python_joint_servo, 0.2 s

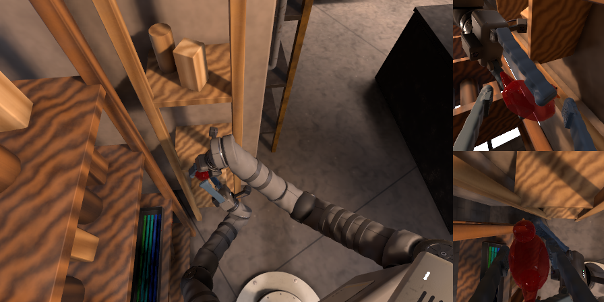R joints 50 -12 -30 88 140 143 -2, 611 76 998, 36 22 -91, -17 -94 -30, 57. L joints 45 6 -88 59 -35 -138 107, 602 76 994, 55 29 78, 83 -25 -50, 112. Camera 197 167 1838, 46 -21 -86, -47 -88 -4
right.servo_j([0.879, -0.209, -0.521, 1.527, 2.450, 2.500, -0.035])
right.gripper.move(0.057)
left.servo_j([0.780, 0.106, -1.541, 1.023, -0.619, -2.415, 1.868])
left.gripper.move(0.112)

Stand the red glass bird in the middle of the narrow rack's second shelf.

right.servo_j([0.881, -0.208, -0.522, 1.529, 2.450, 2.503, -0.036])
right.gripper.move(0.048)
left.servo_j([0.769, 0.096, -1.548, 1.007, -0.606, -2.437, 1.891])
